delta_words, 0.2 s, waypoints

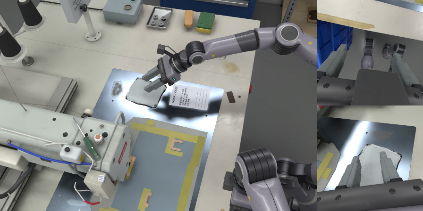R -97 873 662, -81 56 -14, -16 0 99, 40. L 147 763 215, 0 100 0, 28 0 96, 94. Camera 936, -5 84 54, 100 7 0

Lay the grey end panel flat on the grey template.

R down 1 tipaway 0 L right 0
